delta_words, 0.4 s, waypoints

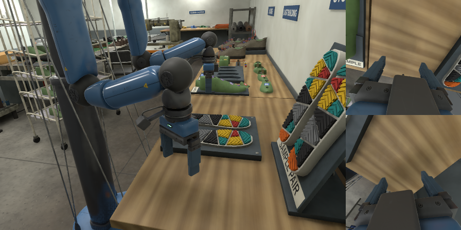R 1 348 487, 0 100 -1, 61 -1 -79, 94. L 159 349 1088, 0 100 0, -13 0 -99, 94. Base. Camera 432, -2 41 91, 100 5 0

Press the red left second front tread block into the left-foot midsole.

done
